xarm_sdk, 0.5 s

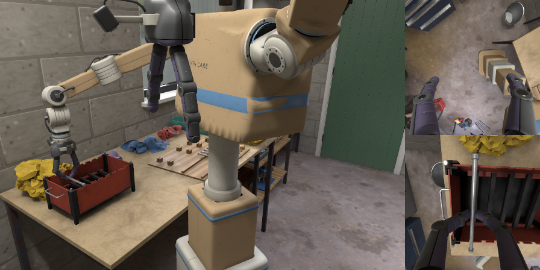R 454 -369 149, 0 0 -100, -88 -48 0, 3, tips 0 -10 146, 0 10 146. L 321 361 559, 0 0 -100, 0 -100 0, 126, tips 0 75 146, 0 -74 147. Base. Camera 462 731 672, -44 -83 -34, -89 46 1
right.set_servo_cartesian([453.8, -368.5, 149.2, -179.9, -0.2, -61.2])
right.set_gripper_position(23)
right.move_thumb(0.0, -9.9, 145.9)
right.move_index(0.0, 10.1, 146.2)
left.set_servo_cartesian([320.6, 361.2, 559.3, -179.9, 0.1, 0.0])
left.set_gripper_position(850)
left.move_thumb(0.0, 74.5, 146.0)
left.move_index(0.0, -74.0, 146.6)
base.move(0.0, 0.0, 0.0)

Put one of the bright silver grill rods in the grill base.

right.set_servo_cartesian([453.5, -368.7, 137.2, -179.6, 0.2, -61.2])
right.set_gripper_position(3)
right.move_thumb(0.0, -4.6, 143.0)
right.move_index(0.0, 1.6, 142.8)
